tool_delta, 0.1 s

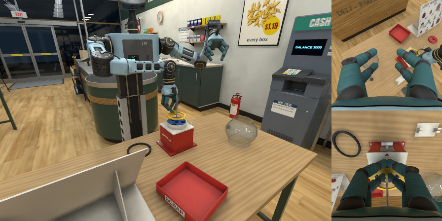R 23 322 799, 6 99 -9, 85 0 53, 0, tips 19 -5 130, 19 6 130, -19 8 131, -19 -9 131. L 263 58 858, -4 68 -73, -100 0 5, 40, tips 19 28 131, 19 -28 131, -19 -28 131, -19 28 131. Base. Camera 519, 0 38 92, 100 1 0

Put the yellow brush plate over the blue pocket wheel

R500500502t500513493i500479488m500478487r500523487 L500500500500500500499i500500500m500500500r500500500 B500500500
